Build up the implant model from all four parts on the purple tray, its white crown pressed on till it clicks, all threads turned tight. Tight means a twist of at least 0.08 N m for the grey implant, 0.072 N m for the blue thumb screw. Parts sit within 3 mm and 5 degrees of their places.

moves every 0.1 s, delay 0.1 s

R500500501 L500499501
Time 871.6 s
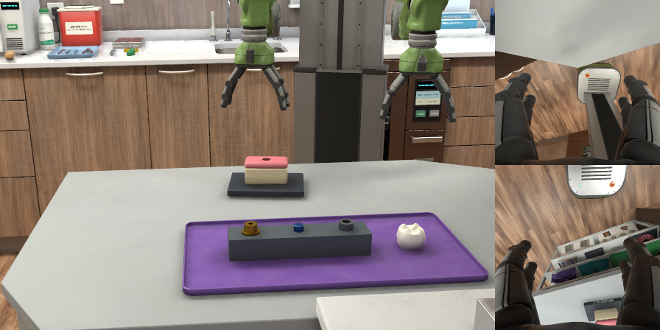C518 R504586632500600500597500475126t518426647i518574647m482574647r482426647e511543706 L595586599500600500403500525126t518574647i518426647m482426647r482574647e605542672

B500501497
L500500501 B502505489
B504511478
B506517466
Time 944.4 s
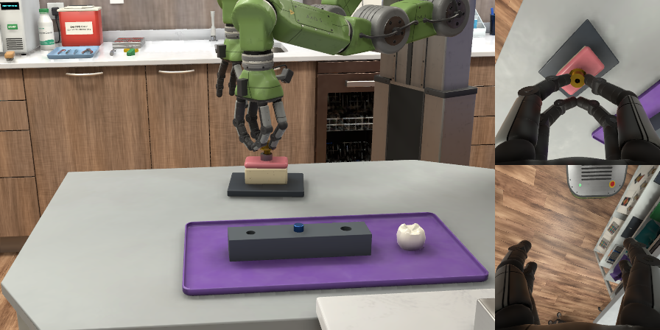C518 R493586649500600500546500411126t518426647i518574647m482574647r482426647e552545694 L505588549502600501567500426014t519515646i518485646m482494643r482505643e569538588

Lt500494498i497508497m500499500r500501500
L501501500i497509497
Li497509497
L501502500i497509497
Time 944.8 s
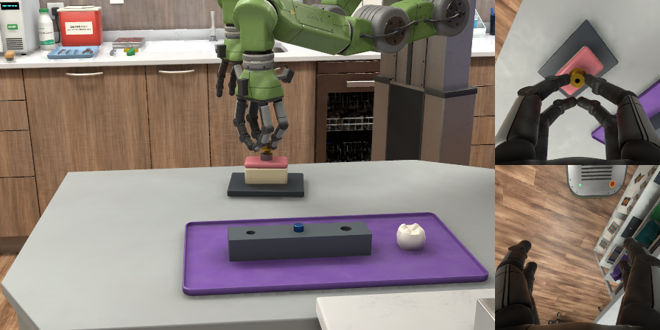C518 R493586649500600500546500411126t518426647i518574647m482574647r482426647e552545694 L506588549502600501567500426015t519515646i518484647m482492643r482507644e569538588

L501502501i498509497m500501500
Li498510497m500502500r500498499
Lt500492497i498512496m500504499r500496499
L501500500t500490496i498514495m500506498r500494498
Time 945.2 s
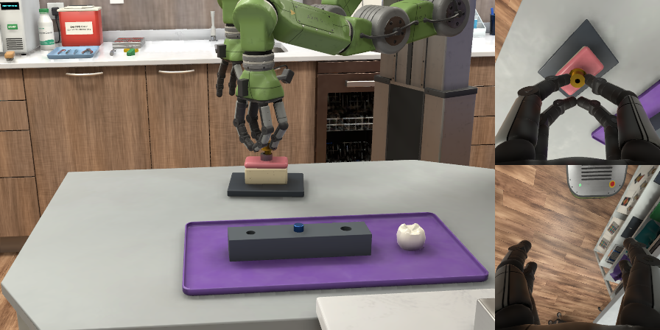C518 R493586649500600500546500411126t518426647i518574647m482574647r482426647e552545694 L506588549502600501567500426015t519515646i518484647m482492644r482507643e569538588

L502500499t500489495i498516494m500507497r500493497
Lt499488495i498518493m500509496r500491496
L501499500t499492497i498512496m500503499r500497499
L501498499t500494498i498510497m500501500r500499500
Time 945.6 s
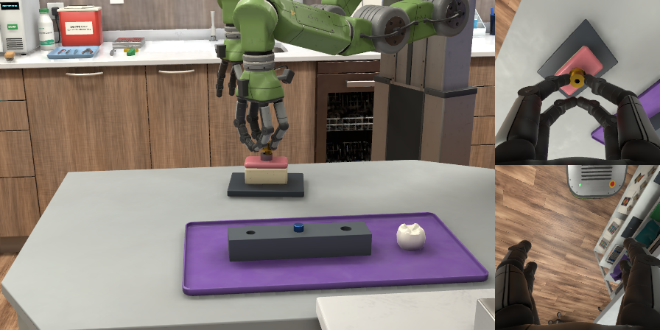C518 R493586649500600500546500411126t518426647i518574647m482574647r482426647e552545694 L506588549502600501567500426014t519514646i518484646m482494643r482505643e569538588

L501500500t500495498i498509497m500499500r500501500
Li498509497
L501501501i498509497r500499499
L501502501i498509497
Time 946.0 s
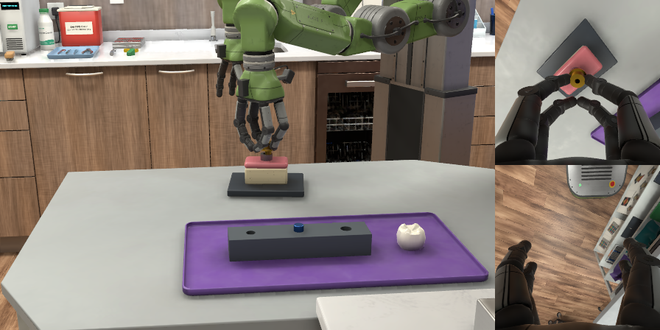C518 R493586649500600500546500411126t518426647i518574647m482574647r482426647e552545694 L506588549502600501567500426015t519515646i518484647m482492644r482507644e569538588

Lt500493497i498510496m500502499r500498499
Lt500492497i498512496m500504499r500496499
Lt500490496i498514495m500506497r500495497
L501502501t500489496i498516494m500507497r500493497
Lt500488495i498518493m500509496r500491496
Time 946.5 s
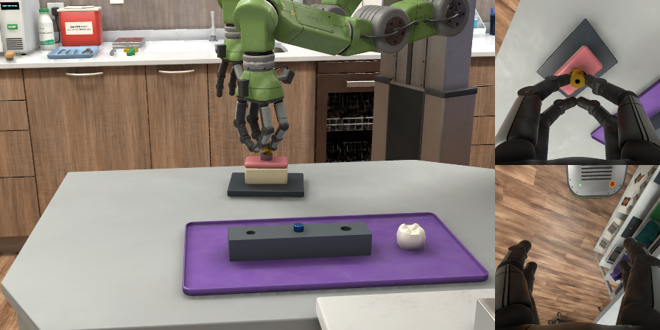C518 R493586649500600500546500411126t518426647i518574647m482574647r482426647e552545694 L506589549502600501567500426015t519515646i518484646m482493644r482506643e569538588

Lt500487494i498520492m500510495r500490495
Li498519492
L501501500500500499500i498519492
Lt500487495i498519492
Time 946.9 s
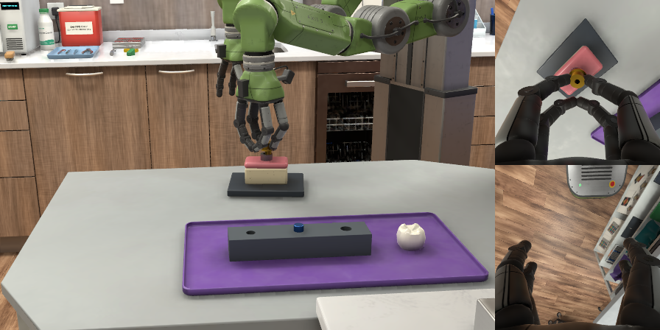C518 R493586649500600500546500411126t518426647i518574647m482574647r482426647e552545694 L506589549502600501567500426014t519514645i518485646m482494643r482505643e569538588

L501502501i498519492
L501501501i498519492
L501500499i498519492
L501500499i498520492
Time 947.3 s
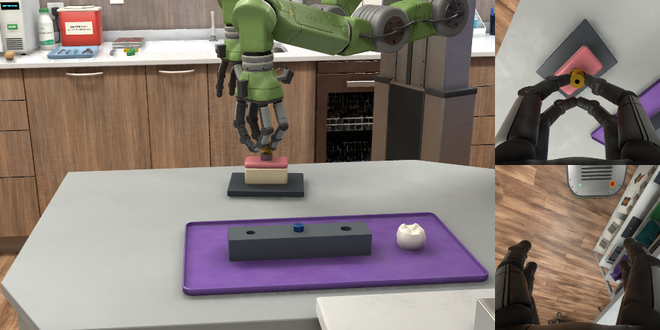C518 R493586649500600500546500411126t518426647i518574647m482574647r482426647e552545694 L506589549503600501567499426014t519514646i518485646m482494643r482505643e569538588

L501499499i498519492
L500499499i498520492
Li498520492
L501501499t500491496i498514495m500504498r500496498
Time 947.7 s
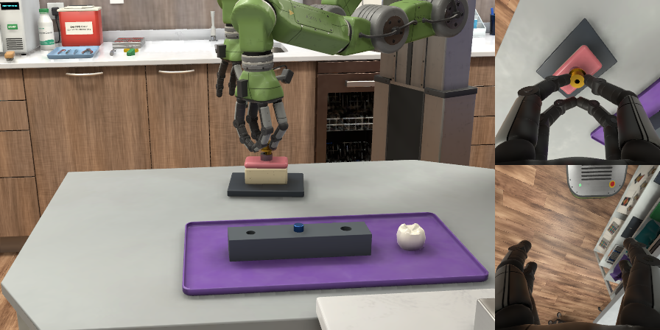C518 R493586649500600500546500411126t518426647i518574647m482574647r482426647e552545694 L505588548503600501567499426014t519514646i518484646m482494643r482505643e568538587

Lt500495498i498509497m500499500r500501500
Lt500494498i498510497m500501500r500499500
L501502501t500493498i498513496m500503499r500497499
Lt500492497i498515495m500505498r500495498
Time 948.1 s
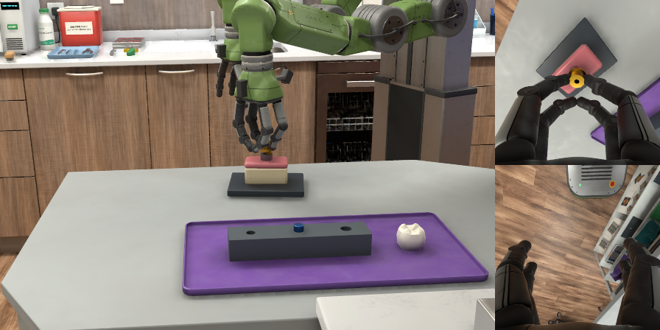C518 R493586649500600500546500411126t518426647i518574647m482574647r482426647e552545694 L505588548503600501567499426015t519514646i518484647m482492643r482506643e568538587

Lt500490496i498517493m500507497r500493497
L501503500t500489495i498519492m500509496r500492496
Lt500488495i498521491m500510495r500490495
L502501500i498520492
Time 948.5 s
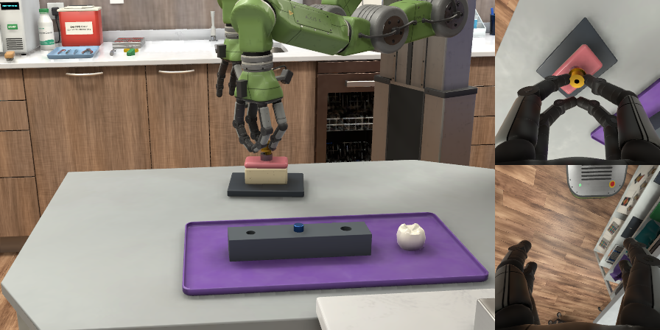C518 R493586649500600500546500411126t518426647i518574647m482574647r482426647e552545694 L505589548503600501567499426014t519514646i518484646m482493643r482505643e568538587

L501500500i498520492
L500500499i498520491
L499499499i498520491
Li498520491
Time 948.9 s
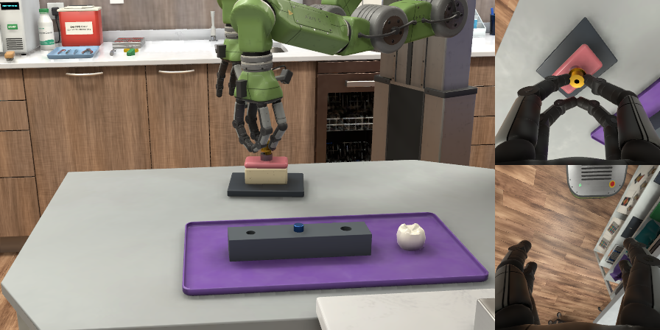C518 R493586649500600500546500411126t518426647i518574647m482574647r482426647e552545694 L505589548503600501567499426014t519514645i518484646m482494643r482505643e568538587

L500499501i498520492
L499498501t500492497i498514495m500504498r500496498
L498498501t500495498i498509497m500499500r500501500
L499499501i498509497
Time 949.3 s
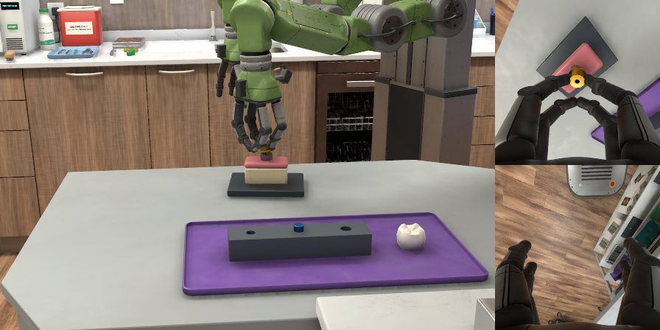C518 R493586649500600500546500411126t518426647i518574647m482574647r482426647e552545694 L505588548503600501567499426014t519514646i518484646m482494643r482505643e568537587

L500501502i498509497
L501501501i498509497m500501500
L501502501i498509497r500499500
Li498509497
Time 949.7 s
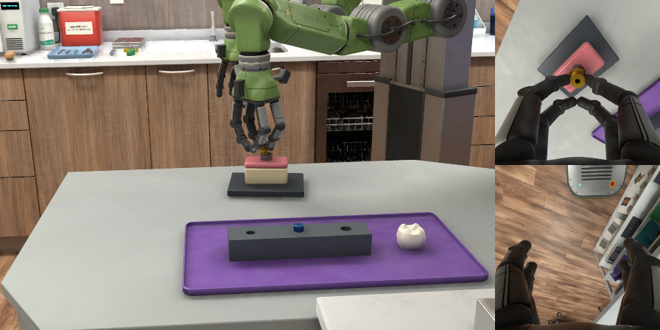C518 R493586649500600500546500411126t518426647i518574647m482574647r482426647e552545694 L504588548503600501567499426015t519515646i518484646m482492643r482507643e567537587

L502502500t499493498i498510497m500502500r500498500
L502501500t499492497i498512496m500504498r500496498
L501500502t500490496i498514495m500506497r500494497
Lt500489496i498516494m500507497r500493497
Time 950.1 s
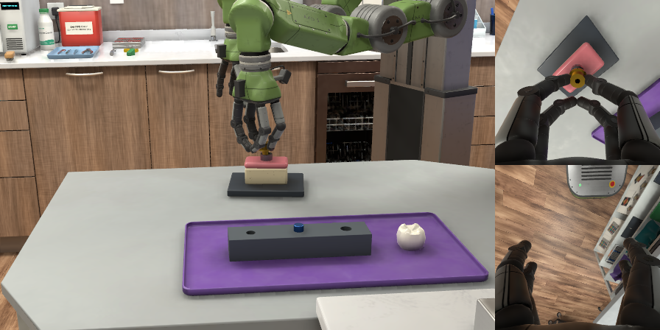C518 R493586649500600500546500411126t518426647i518574647m482574647r482426647e552545694 L504588548503600501567499426015t519515646i518484646m482493644r482506644e568537587

L501499501t500488495i498518493m500508496r500492496
L501498502t500487494i498520492m500510495r500490495
Li498520492
L500500502t500489496i498517494m500507497r500493497
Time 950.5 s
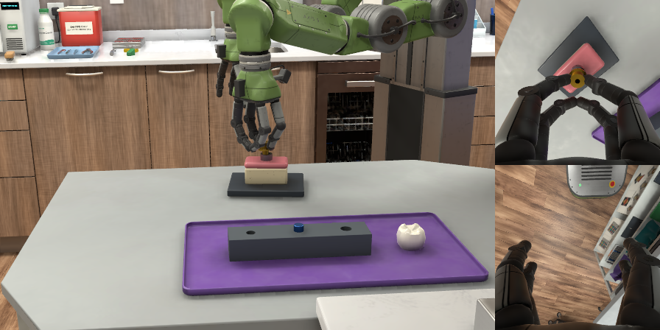C518 R493586649500600500546500411126t518426647i518574647m482574647r482426647e552545694 L504588549503600501567499426014t519515646i518485646m482494643r482505643e568537587

L500502501t500493498i498511497m500501500r500499500
L501502500t500495498i498509497m500499500r500501500
L501503500t500492497i498510496m500502499r500498499
L501502500t500491496i498512495m500504498r500496498
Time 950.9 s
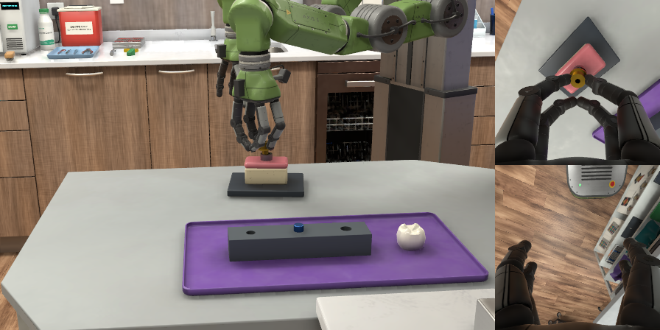C518 R493586649500600500546500411126t518426647i518574647m482574647r482426647e552545694 L504588549503600501567499426015t519515646i518485647m482493643r482506643e568537587

L501500501t500489496i498514495m500506498r500494498
L502500501t500488495i498516494m500508497r500492497
Lt500487495i498518493m500509496r500491496
L502499502t500489496i498517494m500507497r500493497
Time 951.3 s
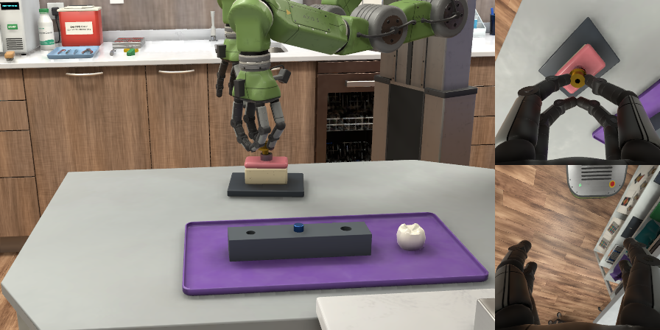C518 R493586649500600500546500411126t518426647i518574647m482574647r482426647e552545694 L504588549503600501567499426014t519515646i518485646m482493643r482506643e568537588

L503499502t500487495i498519493m500509496r500491496
L502498502i498520492m500510495r500490495
L502498501i498519492
L502499501i498519491
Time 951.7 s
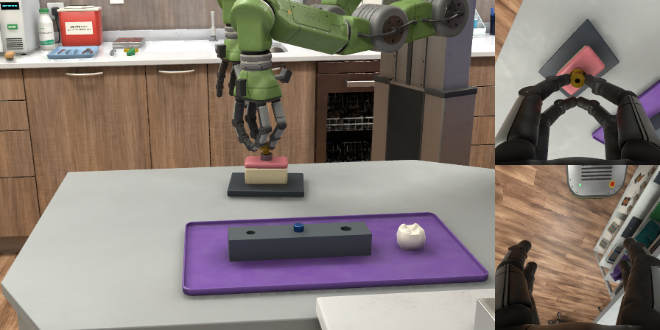C518 R493586649500600500546500411126t518426647i518574647m482574647r482426647e552545694 L505588549503600501567499426014t519515646i518485647m482494643r482505643e568537588

L502500501i498519491
L501501501i498519491
Lt500486494i498519492
Lt500488495i498516494m500507497r500493497
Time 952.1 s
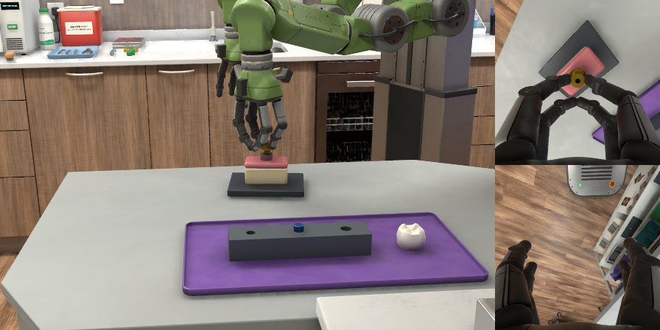C518 R493586649500600500546500411126t518426647i518574647m482574647r482426647e552545694 L505588550503600501567499426014t519515646i518485646m482494643r482505643e569537588

Li498517493m500508496r500492496
Li498517493
L501499500t500487495i498518493m500509496r500491496
L500495500499500502500t500486494i498519492m500510495r500490495
L499491499499500503500i498519492
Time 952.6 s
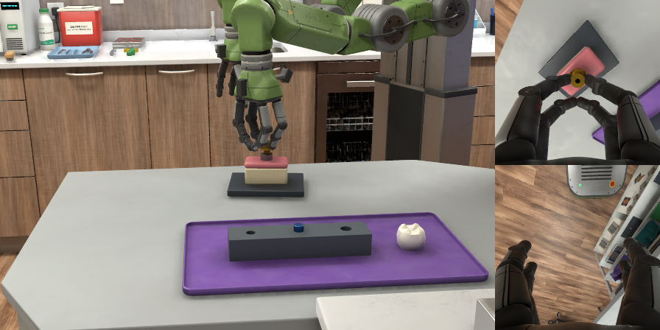C518 R493586649500600500546500411126t518426647i518574647m482574647r482426647e552545694 L505588550503600501567499426014t519515646i518485646m482494643r482505643e569537588

Re500499500 L497492497499500502500i498519492e498504498
Re500498500 L496496496i498519492e494505496
L497499497t500489495i498516494m500507497r500493497
Lt500493497i498510496m500501499r500499499
